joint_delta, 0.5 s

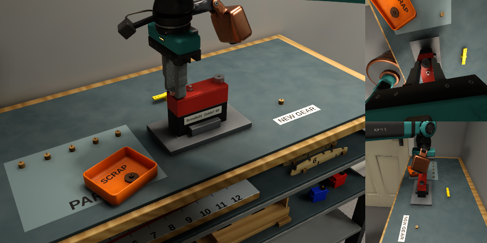R joints -39 13 80 0 86 124, 633 461 130, 0 0 -100, 100 9 0, 28. Camera 6 755 520, 74 -36 -56, -45 -89 -2

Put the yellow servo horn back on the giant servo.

R511510471500519487499
